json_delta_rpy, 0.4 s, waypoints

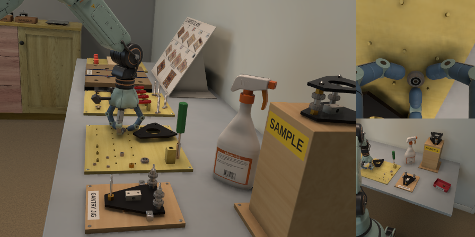R 499 197 0, 0 0 -100, 46 89 0, 31, tips 0 -24 132, 20 12 132, -20 12 132. Base. Camera 204 -803 440, 41 84 -34, 91 -40 10

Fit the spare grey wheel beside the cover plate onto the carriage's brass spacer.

{"arm": {"position": {"x": 0.0, "y": -0.1, "z": -1.6}, "grip": 0.15, "thumb": {"thumb_x": 0.0, "thumb_y": 5.1, "thumb_z": -0.1}, "index": {"index_x": -4.0, "index_y": -2.1, "index_z": -0.3}, "middle": {"middle_x": 4.0, "middle_y": -2.1, "middle_z": -0.3}}, "base": {"forward": 0.1, "left": 0.2, "turn_left": 0.0}}
